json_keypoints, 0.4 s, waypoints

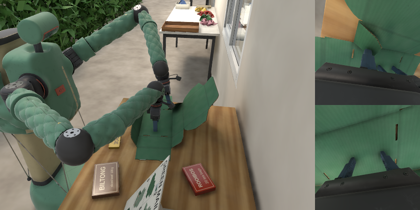R 696 -89 15, 0 0 -100, 9 -100 0, 74. L 751 48 60, 29 -21 -94, 10 -96 25, 0. Base. Camera 868 -1056 753, -14 83 -53, 99 17 0
{"right": {"points": [695.3, -89.1, 134.9, 691.2, -42.0, 14.9, 700.1, -135.7, 14.8]}, "left": {"points": [716.5, 72.9, 171.9, 751.9, 38.2, 62.1, 749.9, 57.5, 57.2]}, "base": [0.0, 0.0, 0.000]}

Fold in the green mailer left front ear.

{"right": {"points": [695.7, -90.1, 126.5, 691.8, -42.8, 6.6, 700.8, -136.7, 6.4]}, "left": {"points": [690.8, 149.4, 188.4, 729.4, 97.2, 87.0, 727.5, 115.4, 78.9]}, "base": [-0.1, 0.0, 0.000]}
